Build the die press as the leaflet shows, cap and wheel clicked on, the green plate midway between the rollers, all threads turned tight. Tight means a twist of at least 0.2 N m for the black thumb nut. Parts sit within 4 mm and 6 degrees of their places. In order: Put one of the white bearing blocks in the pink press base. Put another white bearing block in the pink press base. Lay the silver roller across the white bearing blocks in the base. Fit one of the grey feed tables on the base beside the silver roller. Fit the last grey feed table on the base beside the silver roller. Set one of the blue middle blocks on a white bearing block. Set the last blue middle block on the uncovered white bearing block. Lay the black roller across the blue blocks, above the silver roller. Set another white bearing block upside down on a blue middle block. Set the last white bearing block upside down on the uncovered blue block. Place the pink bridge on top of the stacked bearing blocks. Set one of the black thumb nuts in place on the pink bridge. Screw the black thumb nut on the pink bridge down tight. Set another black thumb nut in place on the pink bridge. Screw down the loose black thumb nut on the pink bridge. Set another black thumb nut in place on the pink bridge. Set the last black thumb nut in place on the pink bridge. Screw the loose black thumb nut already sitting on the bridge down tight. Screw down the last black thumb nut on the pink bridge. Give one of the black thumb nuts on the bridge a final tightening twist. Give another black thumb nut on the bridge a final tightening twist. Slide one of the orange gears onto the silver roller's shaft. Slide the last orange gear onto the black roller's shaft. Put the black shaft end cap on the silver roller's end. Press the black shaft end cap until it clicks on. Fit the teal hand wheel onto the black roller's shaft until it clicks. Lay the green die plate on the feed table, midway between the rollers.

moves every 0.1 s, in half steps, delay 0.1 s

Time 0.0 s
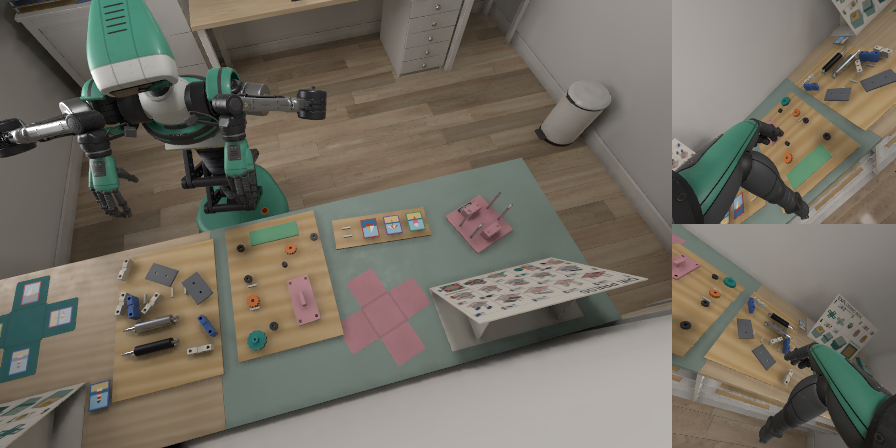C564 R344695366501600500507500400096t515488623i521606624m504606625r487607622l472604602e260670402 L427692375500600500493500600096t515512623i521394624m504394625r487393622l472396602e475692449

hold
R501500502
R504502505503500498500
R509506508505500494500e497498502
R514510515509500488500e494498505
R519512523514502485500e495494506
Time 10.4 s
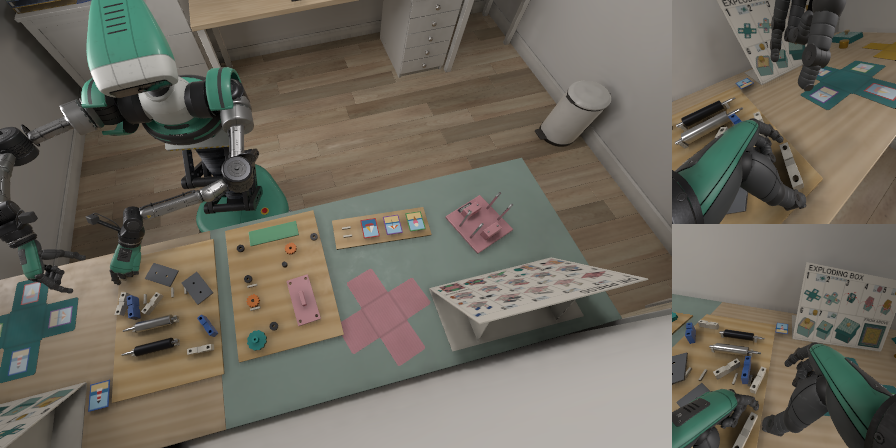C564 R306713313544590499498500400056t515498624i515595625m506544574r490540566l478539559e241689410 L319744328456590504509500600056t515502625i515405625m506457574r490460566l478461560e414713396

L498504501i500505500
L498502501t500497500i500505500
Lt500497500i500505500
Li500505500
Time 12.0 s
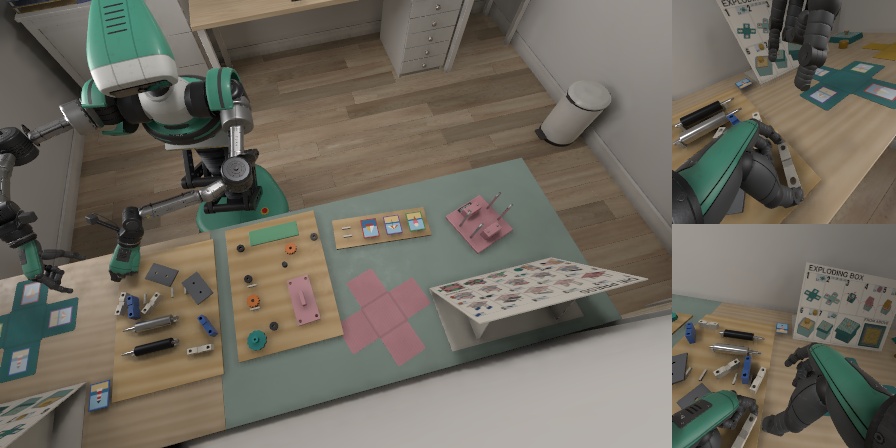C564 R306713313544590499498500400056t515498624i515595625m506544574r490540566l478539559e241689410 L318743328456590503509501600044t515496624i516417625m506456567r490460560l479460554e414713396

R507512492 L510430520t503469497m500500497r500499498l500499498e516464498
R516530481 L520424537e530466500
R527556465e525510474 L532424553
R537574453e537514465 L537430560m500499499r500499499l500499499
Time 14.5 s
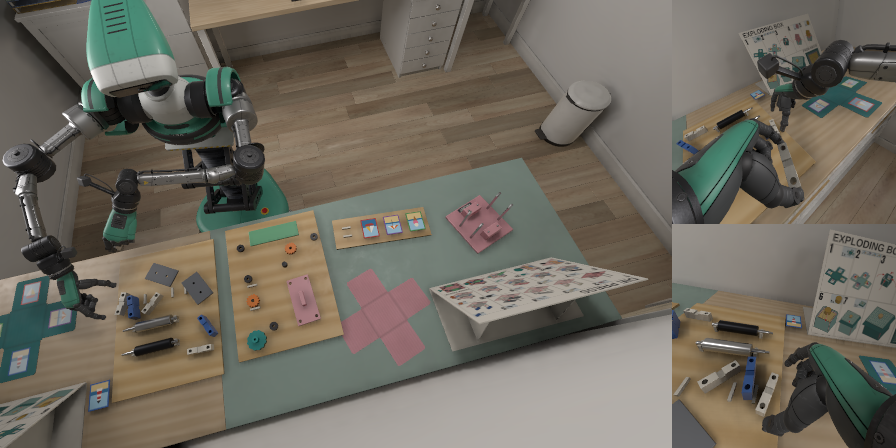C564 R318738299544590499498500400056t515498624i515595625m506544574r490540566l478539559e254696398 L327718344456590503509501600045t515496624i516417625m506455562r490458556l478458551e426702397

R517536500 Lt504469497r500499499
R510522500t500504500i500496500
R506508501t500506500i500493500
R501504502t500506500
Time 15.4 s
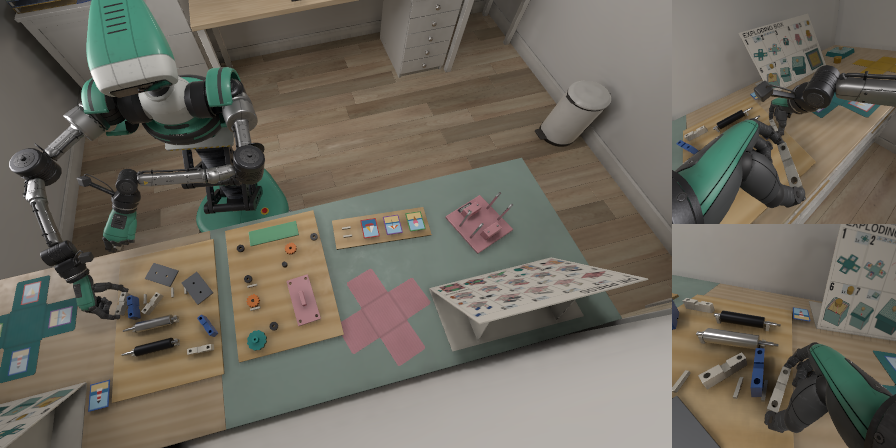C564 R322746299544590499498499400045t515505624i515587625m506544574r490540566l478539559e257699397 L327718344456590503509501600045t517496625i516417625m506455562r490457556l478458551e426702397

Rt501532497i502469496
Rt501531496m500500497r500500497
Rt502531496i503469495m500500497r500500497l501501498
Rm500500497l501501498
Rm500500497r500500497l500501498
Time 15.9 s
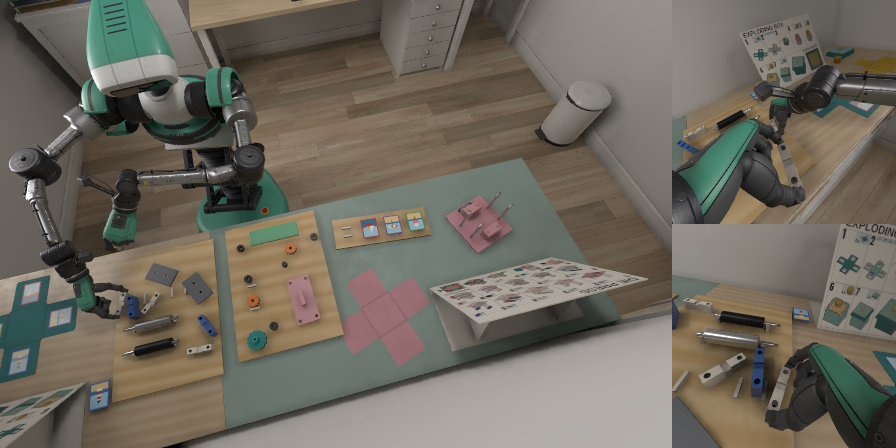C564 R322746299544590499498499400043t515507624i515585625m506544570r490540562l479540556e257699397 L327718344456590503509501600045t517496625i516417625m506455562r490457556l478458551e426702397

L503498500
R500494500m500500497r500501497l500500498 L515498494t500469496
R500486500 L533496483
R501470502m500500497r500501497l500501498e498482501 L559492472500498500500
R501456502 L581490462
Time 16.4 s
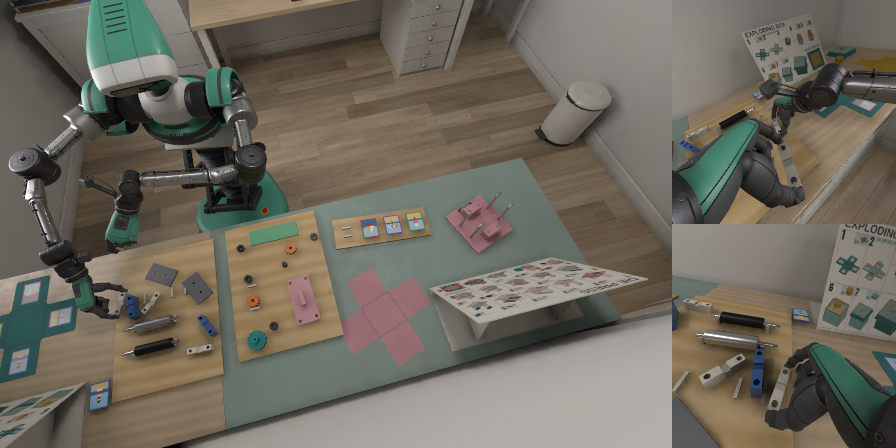C564 R322745299544590499498499400043t515507624i515585625m506544566r490541558l479540553e257699397 L330718342456590503509501600045t516496625i516417625m506455562r490457556l478458551e428702398

R504438502 L594490455500496500500
R508424504m500501498r499501499l500501499 L599490452
R514412509500502500500 L599488452500498500500e544496522
R517408513 L599488452498498501500e538496521
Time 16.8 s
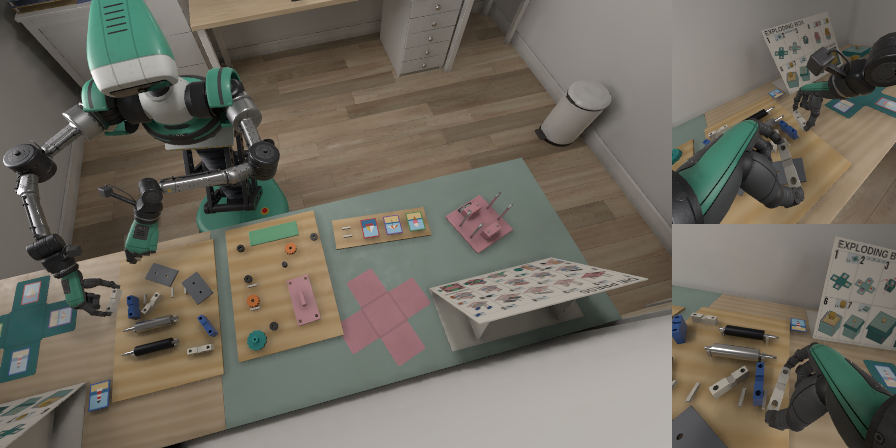C564 R323732299544590498498499400043t515507624i515585625m506544564r490541557l478542552e257693397 L349716332456590502507501600045t516496624i516417625m506455562r490457556l478458551e438703402

R520410513 L600486453497496500500e533496521
R520418513501500502500 L600488453e524498515
R516438511 L599490452500496500500e520494513
R508460507 L600490451500496500500
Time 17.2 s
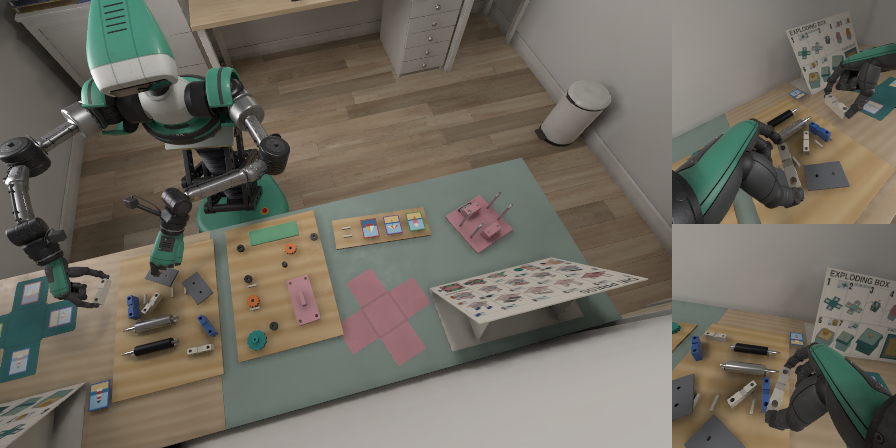C564 R327714302543590498497499400043t515507624i515585625m506545563r490542556l478542551e259686397 L371713322456590501505502600045t516496624i516417625m506455562r490457556l478458551e445702406

R504480502 L600488451
L597490453499498498500
L593488454499496498500
R498500501 L586490459
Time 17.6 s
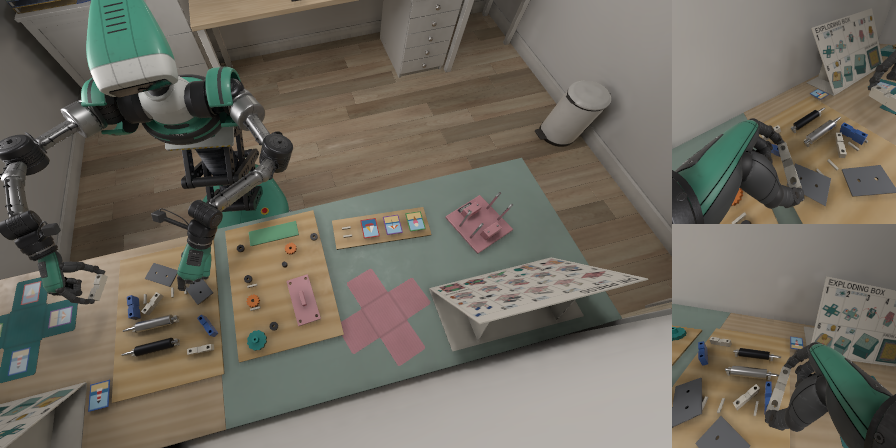C564 R328708303543590498497500400043t515507624i515585625m506545563r490542556l478542551e260683397 L392711311456590500503502600045t516496624i516417625m506455562r490457556l478458551e446701407

L565492470500498500500
L543494481
L520496490
hold
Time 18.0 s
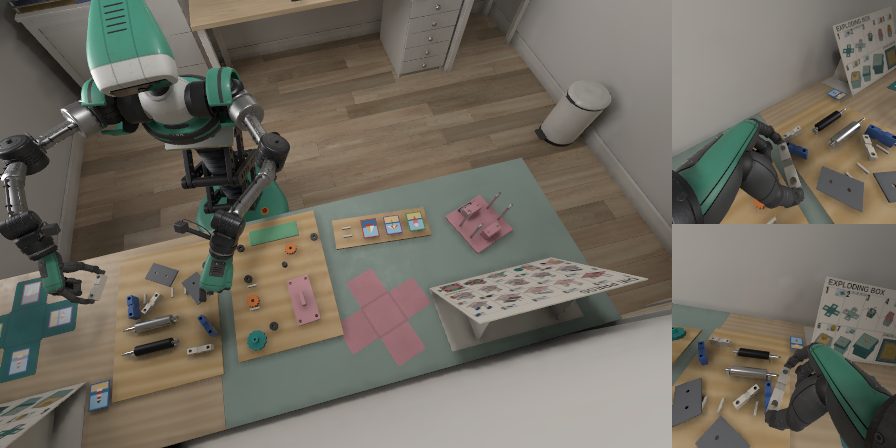C564 R328708303543590498497500400043t515507624i515585625m506545563r490542556l478542551e260683397 L407709304456590499502502600045t515496624i516417625m506455562r490457556l478458551e444698406

hold
hold
hold
Lt503469497i502529494 B501502501
B502507504
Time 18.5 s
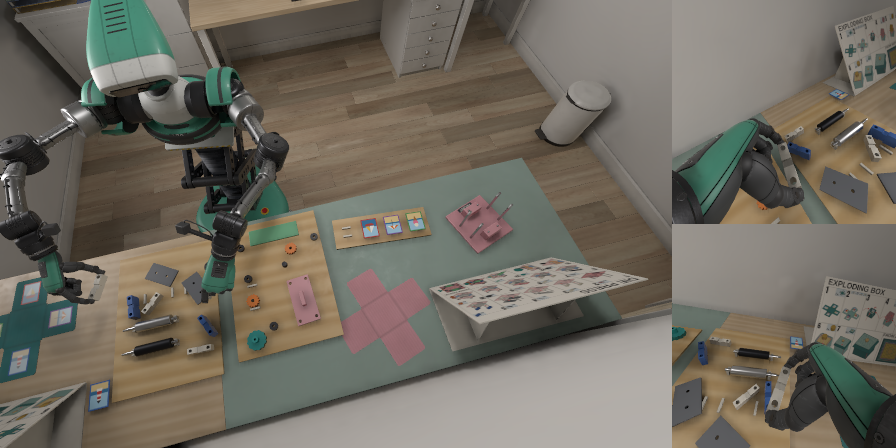C564 R328708303543590499497500400043t515507624i515585625m506545563r490542556l478542551e260683397 L408709304456590499502502600045t516496624i516417625m506455562r490457556l478458551e444698405

R503498500500502500500 B504514509
B507522515
B509530520
B511537523
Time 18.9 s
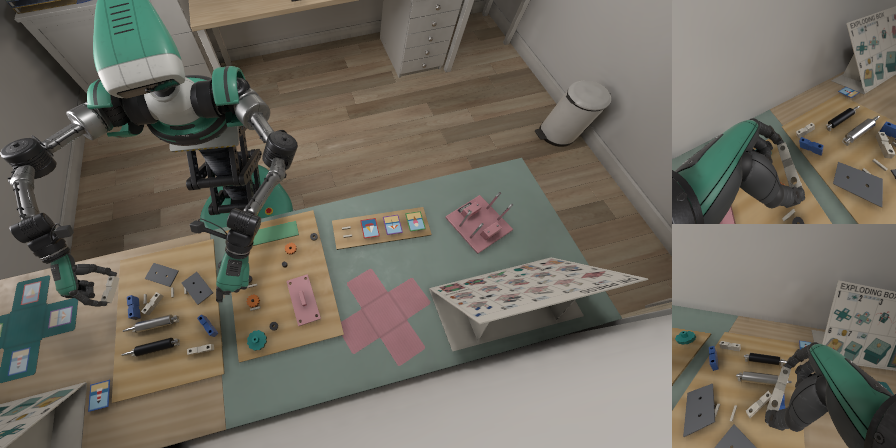C564 R341708301544590499499500400043t515507624i515585625m506545563r490542556l478542551e268683393 L420709304457590497498502600045t517496624i515417625m506455562r490457556l478458551e451698407

B513543527
B514549531
B515554535
Lt500468497 B516558538
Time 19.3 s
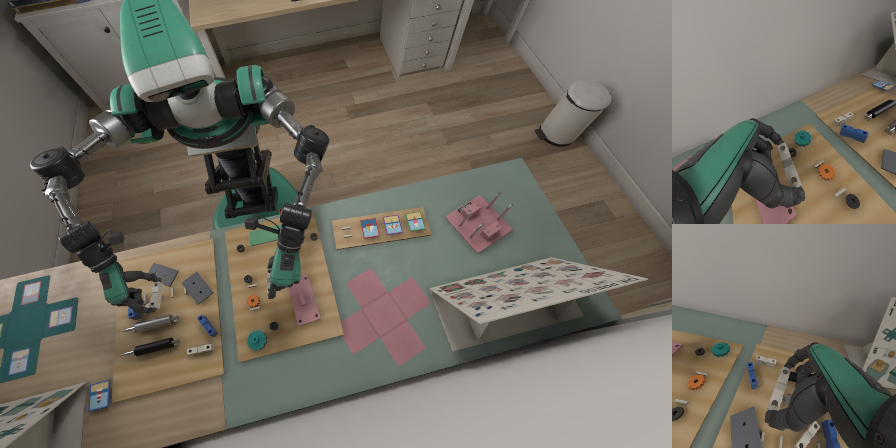C564 R377708297543590503508500400043t515507624i515585625m506545563r490542556l478542551e294683383 L455709307457590494490502599045t517496624i515417625m506455562r490457556l478458551e476698411

B517562541
B518565542
B519568543
B519569544
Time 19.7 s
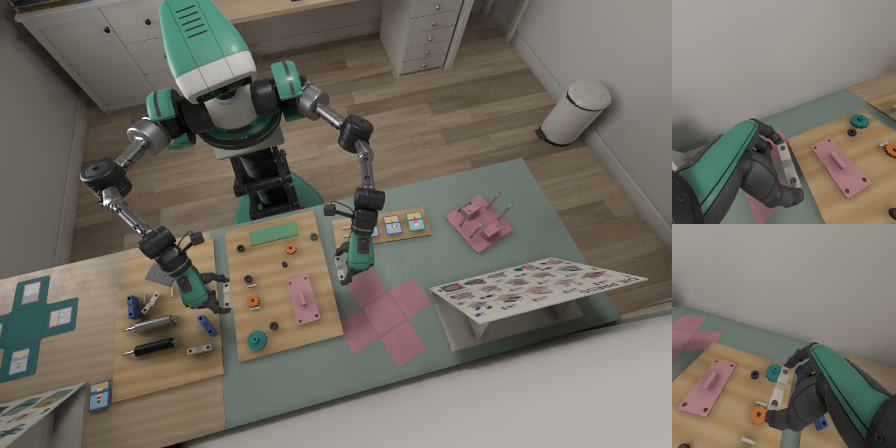C564 R427708297542590509520500402043t515507624i515585625m506545563r490542556l478542551e333683372 L504709316458590488478502597045t515496625i515417625m506455562r490457556l478458551e510698422

B519569545
R500498503 B519568544
B518567543
B518564542
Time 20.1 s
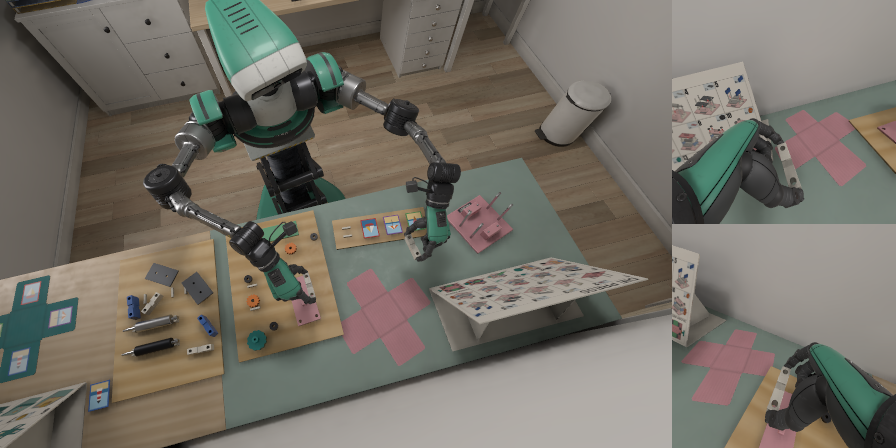C564 R482708303541590514533500406043t515507624i515585625m506545563r490542556l478542551e378683366 L556709333460590483465502594045t515496625i515417625m506455562r490457556l478458551e547698439

B517561540
B516557537
Lt503468496 B515553534
B514547530
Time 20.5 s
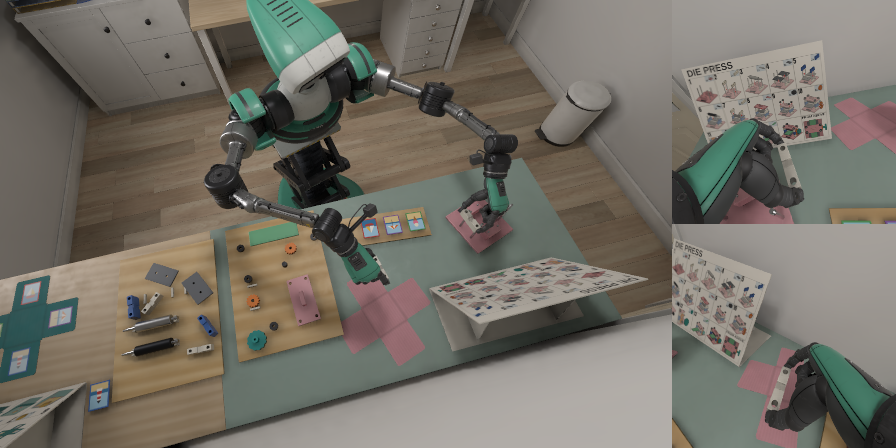C564 R529709316539590519544500410043t515507624i515585625m506545563r490542556l478542551e419683366 L598710354462590478454502589045t515496625i515417625m506455562r490457556l478458551e578698459

B512541526
B510534522
B508528518
Lt502469497 B506520513
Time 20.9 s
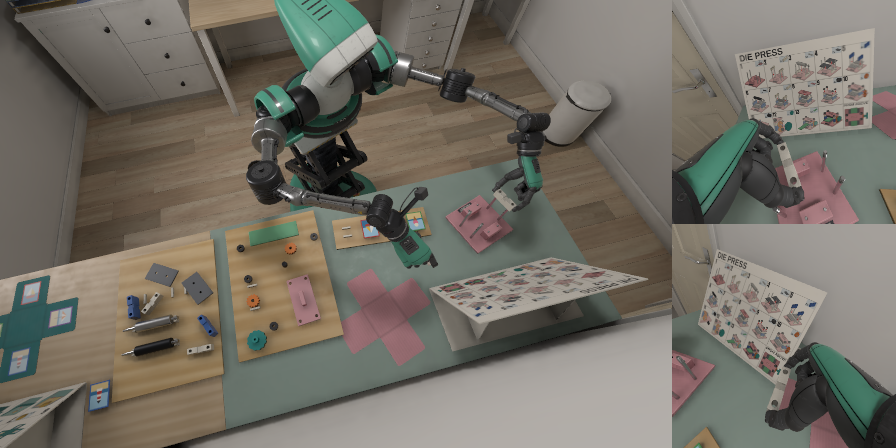C564 R558708326537590522551500414043t515507624i515585625m506545563r490542556l478542551e447683368 L625710370464590475447502585045t516496625i515417625m506455562r490457556l478458551e598698474

B504512508
B502505504
hold
hold
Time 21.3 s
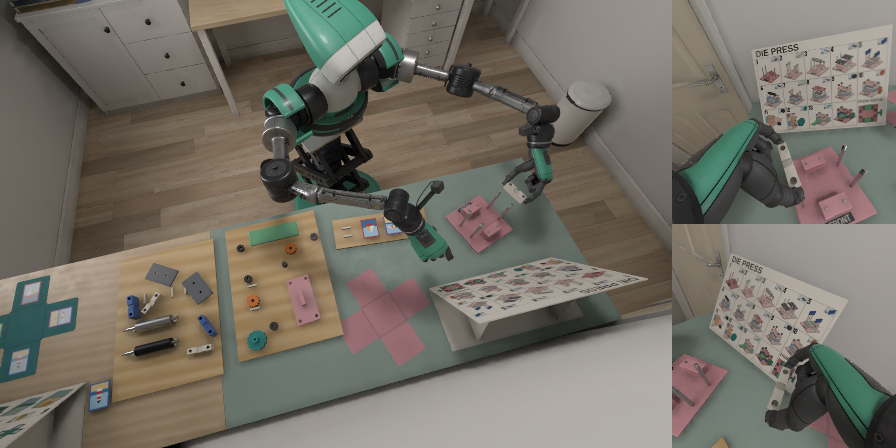C564 R566708330537590522552500415043t515507624i515585625m506545563r490542556l478542551e456683369 L632709375464590475446502584045t516496625i515417625m506455562r490457556l478458551e604698479

hold
hold
hold
hold
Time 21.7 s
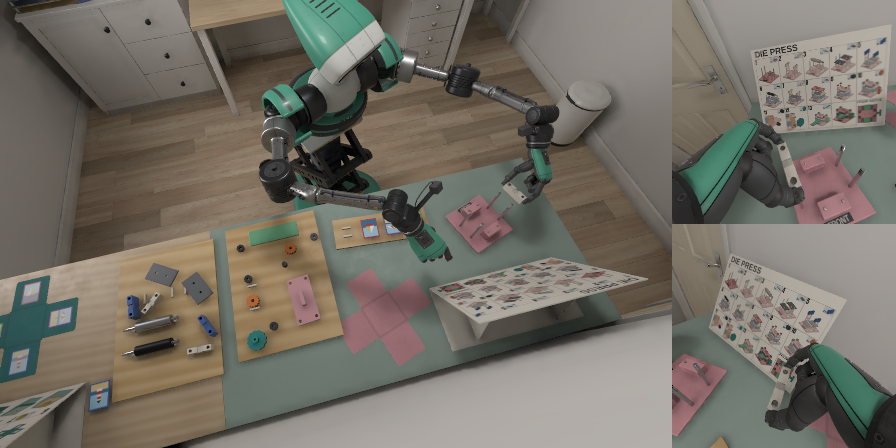C564 R565708330537590522552500415043t515507624i515585625m506545563r490542556l478542551e456683369 L631709374464590475446502584045t516496625i515417625m506455562r490457556l478458551e604698479

hold
R511500512 L499520506
R531502525 L500540510
R555508544 L502542509500498500500
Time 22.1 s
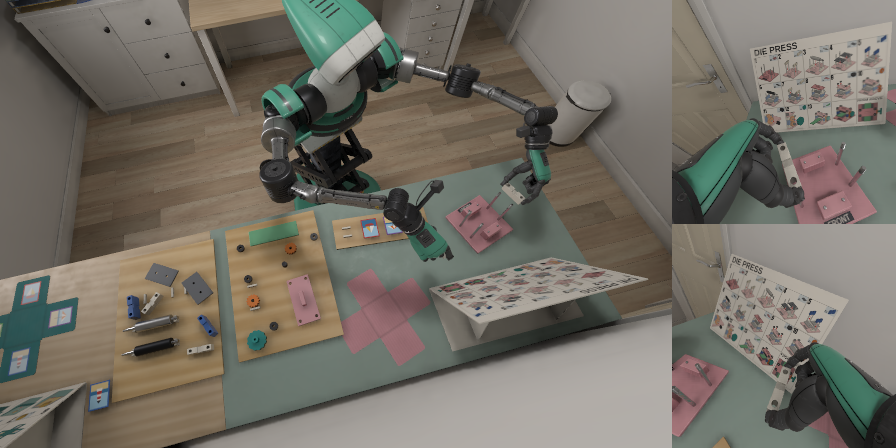C564 R567709331537590523552500415043t515507624i515585625m506545563r490542556l478542551e457683369 L631712375465590475446502584045t516496625i515417625m506455562r490457556l478458551e604699480

R573510558 L501528504
R583510568e562492516 L498514501
R587510570497498500500e571488522
R587508570e575492527
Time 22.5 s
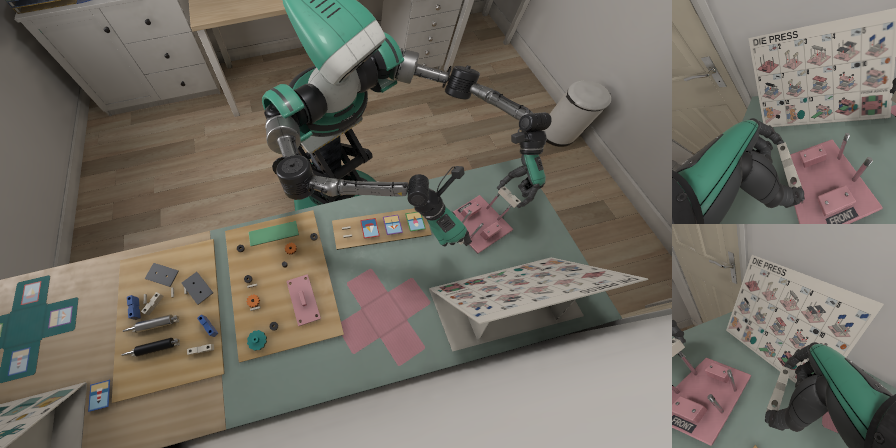C564 R581711342537590523553500415043t515507624i515585625m506545563r490542556l478542551e468683372 L631718376465590474445502583045t516496625i515417625m506455562r490457556l478458551e605703483

R584512567e575498531
R573514558e563502531
R556518546e549506526
R532516526e526506515 Lt501469496
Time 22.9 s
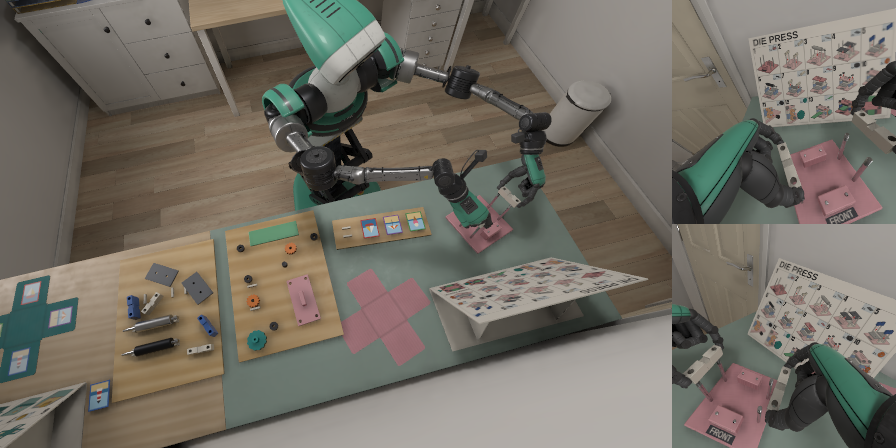C564 R600714357536590522553499415043t515507624i515585625m506545563r490542556l478542551e483682378 L631718376465590474445502583045t516496625i515417625m506455562r490457556l478458551e605703483

R513512510
R502506503
hold
hold
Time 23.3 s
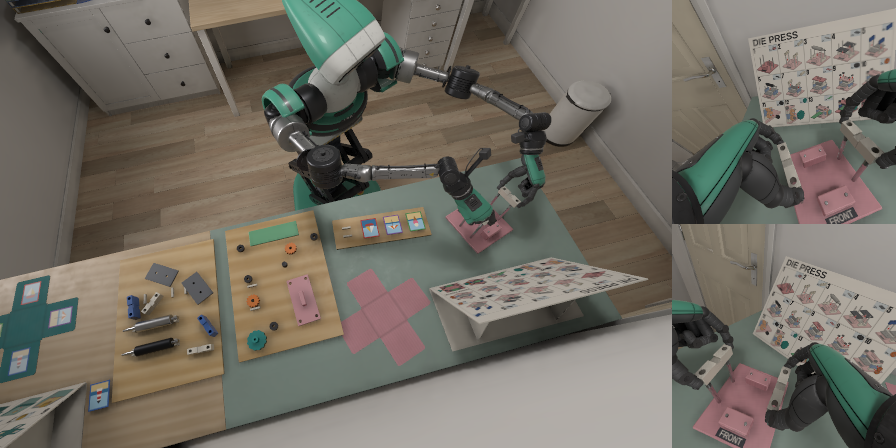C564 R603716360537590522553499415043t515507624i515585625m506545563r490542556l478542551e488683380 L631718376465590474445502583045t516496624i515417625m506455562r490457556l478458551e605703483

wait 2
R497500500 L498498501
R497502500502498499500
R496504498 L497498502502502499500
R496506498502500499500
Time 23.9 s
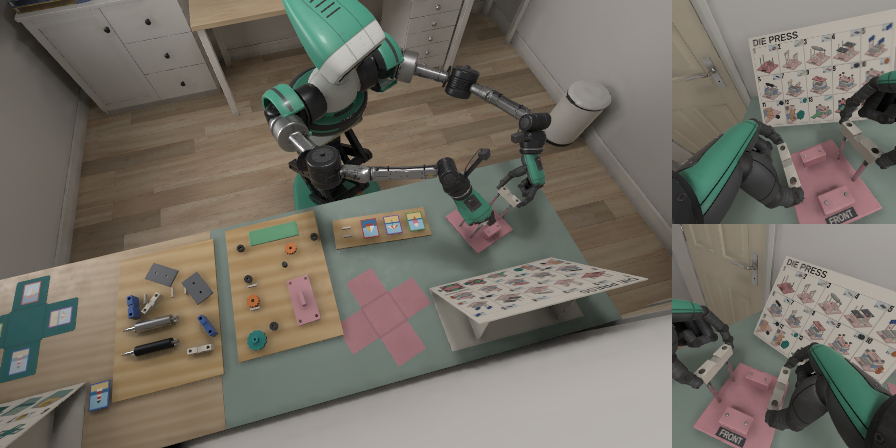C564 R603717359537590523554499416043t515507624i515585625m506545563r490542556l478542551e487683380 L631718376465590474445502584045t516496624i515417625m506455562r490457556l478458551e605703483

R497506500 L497500502
R499506498 L497502502
R500504500 L498504501
R500506500 L500506500
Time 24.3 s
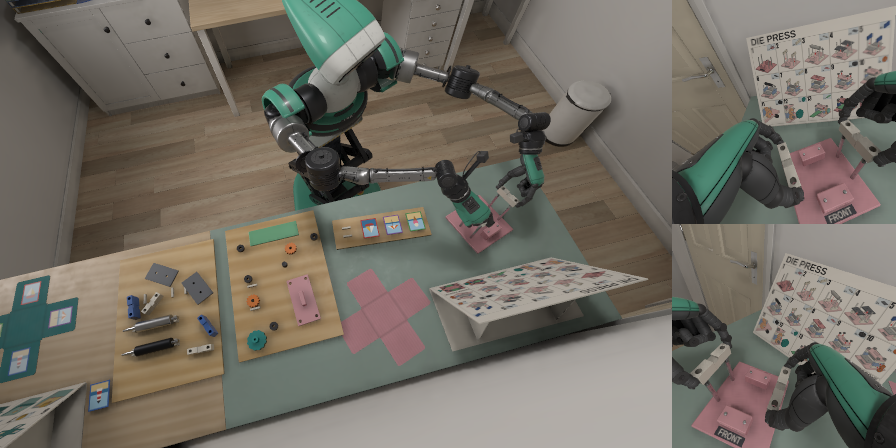C564 R603719359537590523554500416043t515507624i515585625m506545563r490542556l478542551e486684379 L630718376465590475446502584045t515496624i515417625m506455562r490457556l478458551e605703483

R500508500 L500508500
R498508501 L498510501
R498506501 L498508501
R500504500
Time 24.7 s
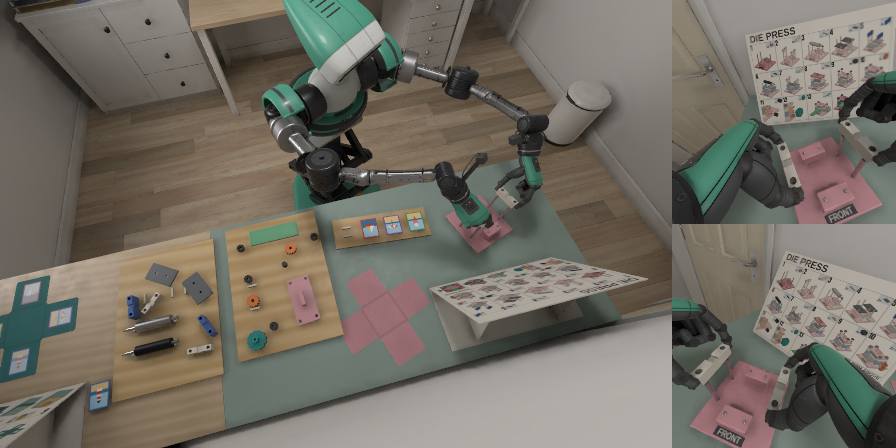C564 R603720359537590523554500416043t515507624i515585625m506545563r490542556l478542551e486685379 L630720376465590475446502584045t515496624i515417625m506455562r490457556l478458551e605704483

R500502500 L501500502
hold
hold
hold
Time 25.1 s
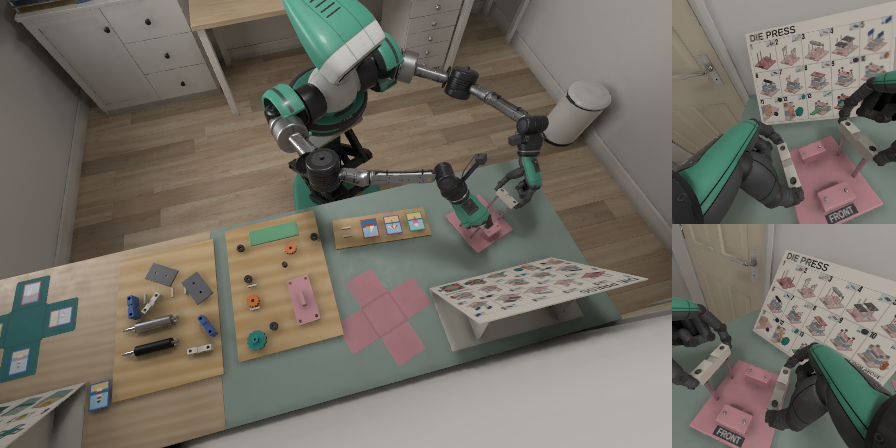C564 R603721359537590523554500416043t515507624i515585625m506545563r490542556l478542551e486685379 L630720376465590475446502584045t515496624i515417625m506455562r490457556l478458551e606704484

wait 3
L498498501
hold
hold
R498508501 L500508500
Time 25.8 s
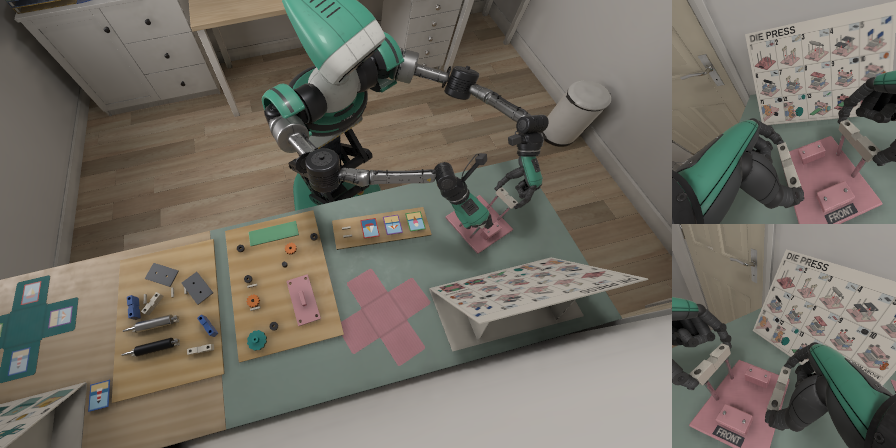C564 R603721359537590523554500416043t515507624i515585625m506545563r490542556l478542551e486685379 L630720376465590475446502584045t515496624i515417625m506455562r490457556l478458551e606704484

R498518501 L500518500
R500532500 L498532501
R500542500 L498542501
R500550503503500500500 L498552501
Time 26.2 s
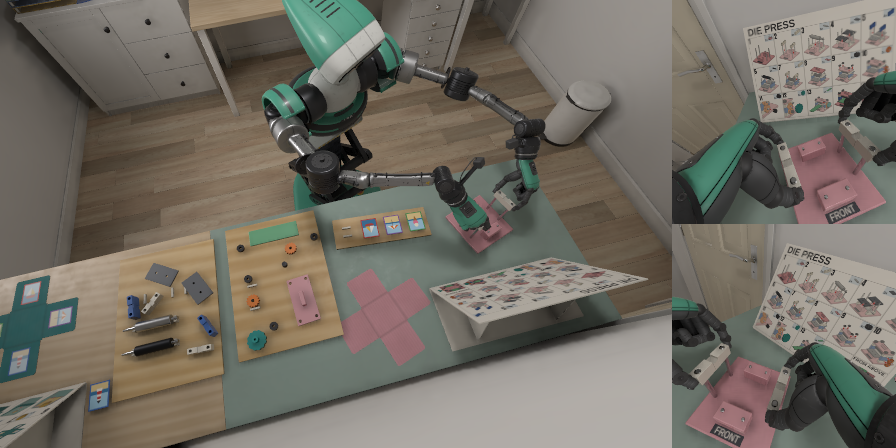C564 R603726359537590523554500416043t515507624i515585625m506545563r490542556l478542551e486687378 L630725376465590475446502584045t515495624i515417625m506455562r490457556l478458551e606706484

R498554501e498518497 L498554501
R500554500e499516498 L500554500
R498552501 L498552501503500500500
R498544501 L498546501
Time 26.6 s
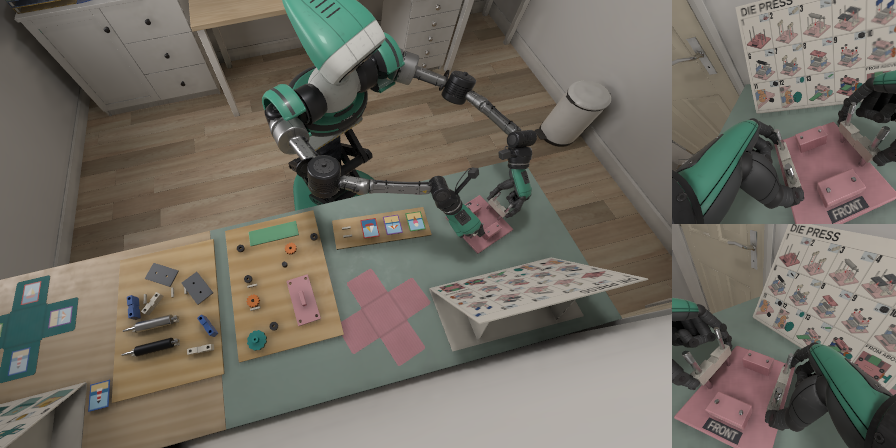C564 R603736359537590524554501416043t515507624i515585625m506545563r490542556l478542551e486691378 L630736376465590475446502584045t515495624i515417625m506455562r490457556l478458551e605712486

R500536500 L498536501
R500522500 L498524501
R498510501t501523498i502477498r500501500 L498512501t501477499i502523497e502498503
Rt500508500i500492500 Lt500492500i500508500
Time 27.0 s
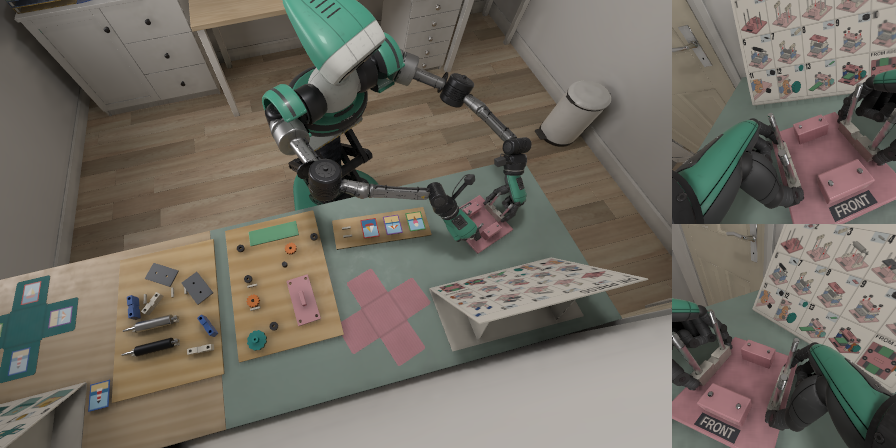C564 R603744359537590524554501416043t515507624i515585625m506545563r490542556l478542551e486695377 L630744376465591476446501584044t515495624i515417625m506455562r490457556l478458551e605715486

Rt500499500i500501500r500499500 Lt500501500i500499500
R500500500i500501500r500499500 Lt500501500i500499500
Rt500498500i500501500 Lt500502500i500499500
Rt500498500i500502500 Lt500502500i500499500
Rt500495500i500506500m500500502r500500501l500499501 Lt500505500i500493500m500501502r500501501l500501501
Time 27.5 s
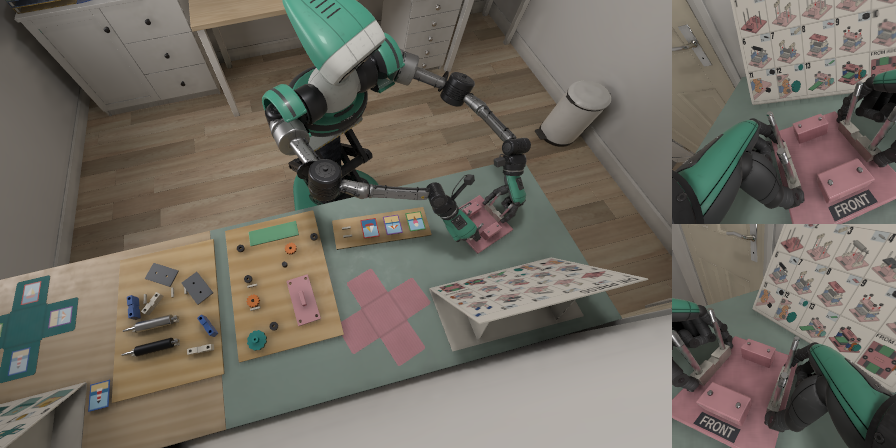C564 R603745359537590524554501416047t515504624i515588625m506545563r490542556l478542551e486695377 L630745376465591476446501584048t515498624i515414625m506455562r490457556l478458551e605714487

Rt500495500i500506500m500499506r500498503l500500503 Li500490500m500501505r500501502l500501504
Rr500499506l500499504 Lt500502500i500493500m500501506r500502506l500501503
Rt500499500m500500506r500499504l501498506 Lt500499500i500498500m500500506r500501504l501501505
Rm500500506r500500503 Lm500500506r500503504l501501504
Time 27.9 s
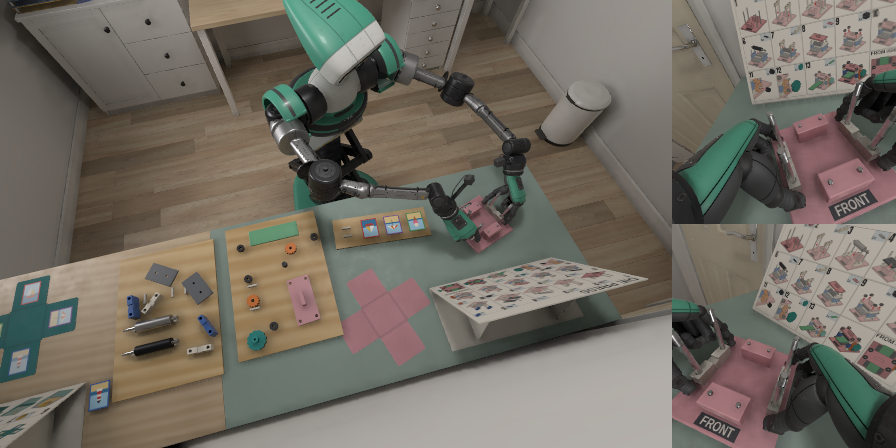C564 R603745359537590524554501416055t514499624i515594625m506544568r490540560l478541554e486695377 L630745376465591476446501584056t515502624i515405625m506456568r490459560l478460554e605714487

Rm500500505r500500502l500499502 Lm500500505r500502503l501501504
Rr500500502l500500502 Lr500501503
Rr500500502 Lm500500502
Rm500500501r500500502 Lr500500502l500500501
R498498501r500500502 L500498500r500499502
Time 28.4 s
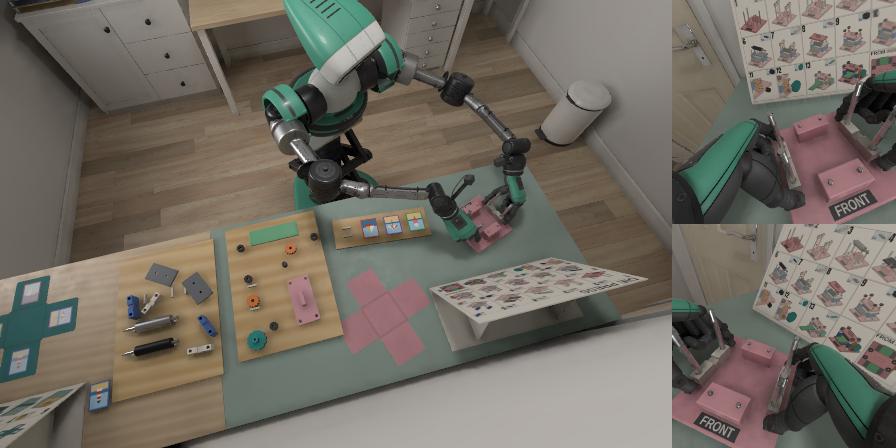C564 R603745359537590524554501416054t514499624i515594625m506544574r490540564l478540559e486695377 L630745376465591476446501584055t515501624i515406625m506456574r490461564l479461559e605714487

R496490498r500500502l501499501 L504490502
R491478494 L508478507
R487468492 L512468509
R485464494 L513464510
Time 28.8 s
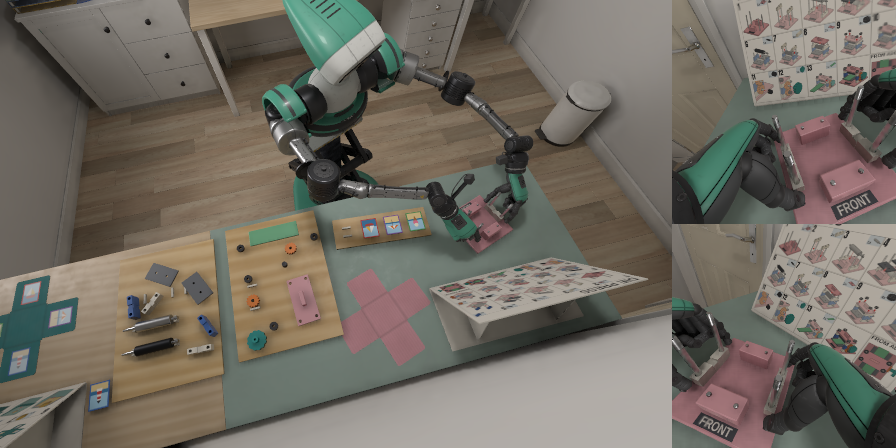C564 R601742358537590524554501416054t514499624i515594625m506544574r490540566l479539560e485694377 L631742377465591476446501584055t515501624i515406625m506456574r490460566l478461559e605713487

R491476494 L509476506
R496492498
hold
hold
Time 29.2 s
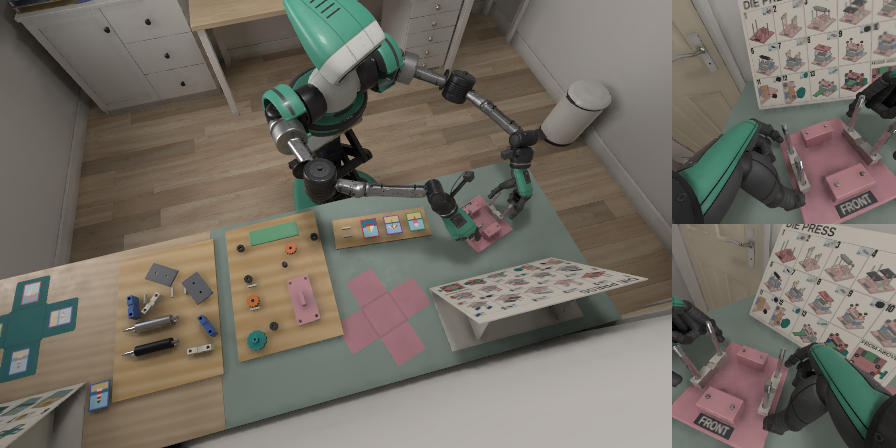C564 R600738357537590524554501416054t514499624i515594625m506544574r490540566l479539560e483693376 L633738378465591476446501584055t515501624i515406625m506456574r490460566l478461559e606712487

L498498501
hold
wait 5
R501500502
hold
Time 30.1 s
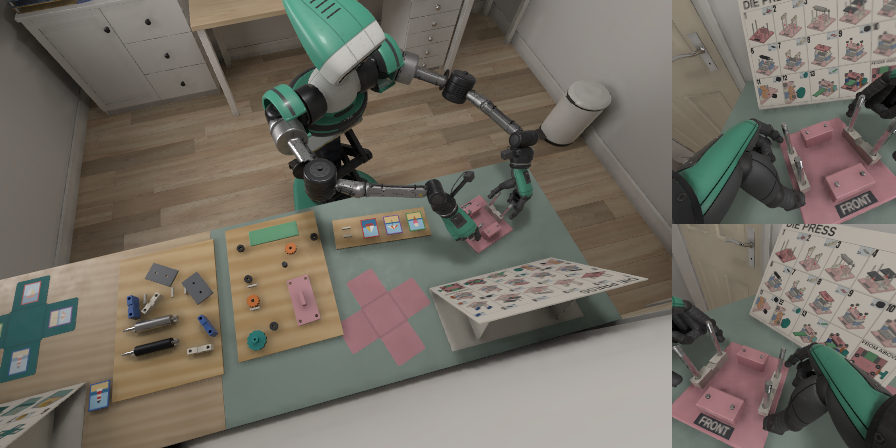C564 R600738357537590524554501416054t514499624i515594625m506544574r490540566l479539560e483693376 L633738378465591476446501584055t515501624i515406625m506456574r490460566l478461559e606712487

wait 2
Rm500500501
Rt501497500i502504500m499501511
Rt501493500i505508500m498512533
Rt500490499i506509499m499541547
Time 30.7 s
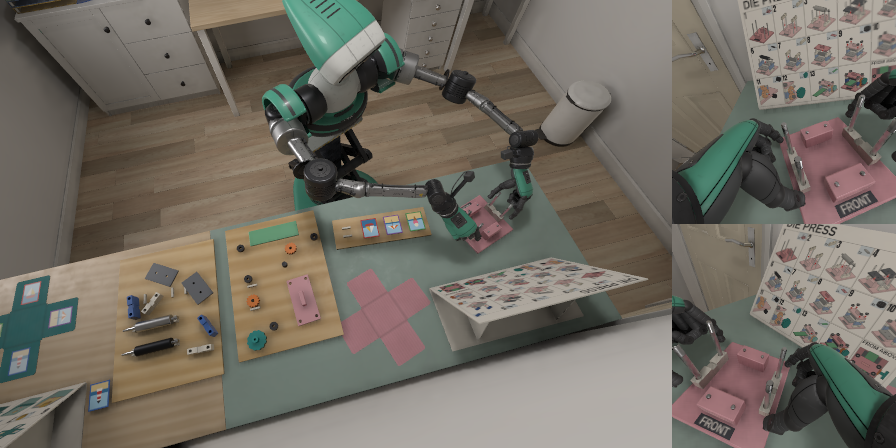C564 R600738358537590524554501416055t515499624i515595625m506543577r490540566l479539560e483693376 L633738378465591476446501584055t515501624i515406625m506456574r490460566l478461559e606712487

Rt500492499i507507499m501554539
Rt500495499m502550518
Rm502528502
Rm500512499
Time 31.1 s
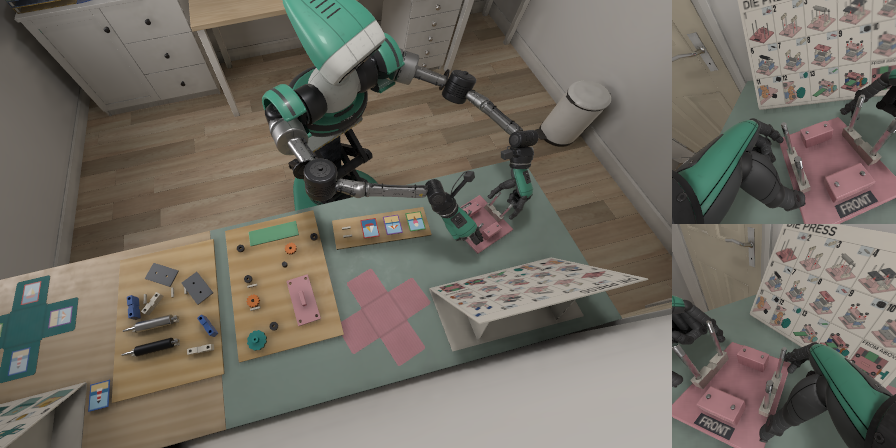C564 R600738357537590524554501416095t515489623i523604625m506594627r490540566l479539560e483693376 L633738378465591476446501584055t515501624i515406625m506456574r490460566l478461559e606712487

Rm500504499
hold
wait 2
Lt500502500i502497500m500500508
Lt500506500i504493500m499495528
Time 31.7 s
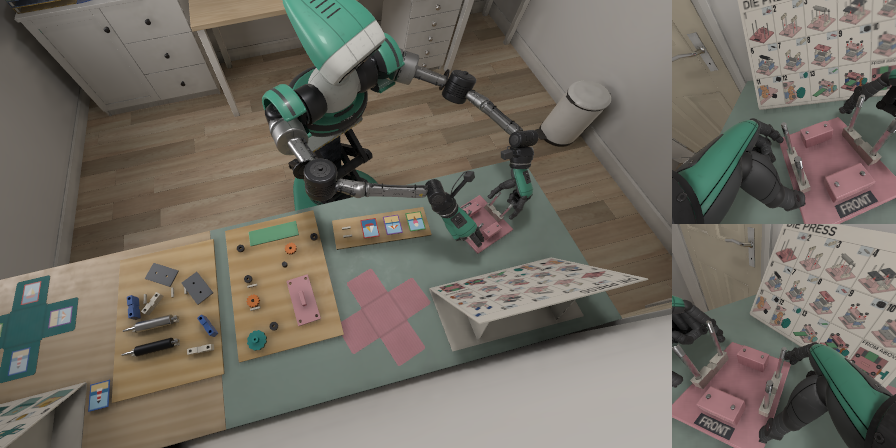C564 R600738357537590524554501416096t515488623i524605624m506606625r490540566l479539560e483693376 L633738378465591476446501584055t515501624i515405625m506456574r490460566l478461559e606712487

Lt500510499i506491499m499469546
Lt500509499i507492499m500446541
Lt500506499i502496499m501449523
Li502498499m500467504
